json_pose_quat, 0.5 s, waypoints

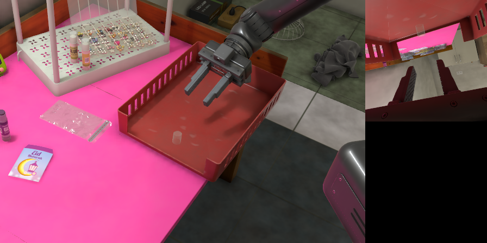R 568 211 104, -54 74 -41, -81 -59 0, 40. Camera -167 520 766, 68 -26 -68, -26 -96 11
{"arm": {"position": [0.568, 0.211, 0.104], "rotation": [0.246, -0.747, 0.380, 0.486], "gripper": 0.040}}

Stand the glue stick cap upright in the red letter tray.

{"arm": {"position": [0.568, 0.211, 0.106], "rotation": [0.246, -0.747, 0.379, 0.488]}}
